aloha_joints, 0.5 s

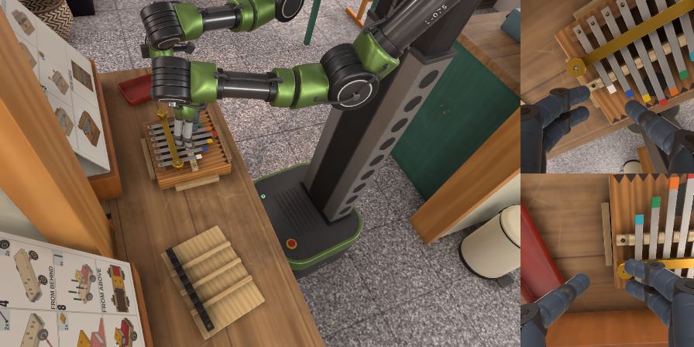R joints -12 14 86 -40 -109 -83, 534 -189 149, -1 0 -100, 9 100 0, 35, tips 0 -26 145, 12 25 147, -12 25 147. L joints -19 23 73 39 -108 77, 535 1 149, 0 0 -100, -64 -77 0, 35, tips 0 27 146, 12 -25 147, -12 -25 147. Torso joints 814. Base. Camera 721 558 808, -36 -47 -81, -88 46 12
[-0.325, 0.402, 1.271, 0.680, -1.889, 1.346, 0.28, 0.000, 0.027, 0.146, 0.012, -0.025, 0.147, -0.012, -0.025, 0.147, -0.218, 0.240, 1.505, -0.706, -1.903, -1.450, 0.28, 0.000, -0.026, 0.145, 0.012, 0.025, 0.147, -0.012, 0.025, 0.147, 0.814, 0.000, 0.000, 0.000]

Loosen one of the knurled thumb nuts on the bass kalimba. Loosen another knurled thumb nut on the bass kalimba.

[-0.336, 0.393, 1.291, 0.679, -1.890, 1.360, 0.28, 0.000, 0.026, 0.146, 0.012, -0.026, 0.147, -0.012, -0.026, 0.147, -0.210, 0.225, 1.529, -0.705, -1.903, -1.458, 0.28, 0.000, -0.027, 0.146, 0.012, 0.025, 0.147, -0.012, 0.025, 0.147, 0.814, 0.046, 0.073, -0.108]
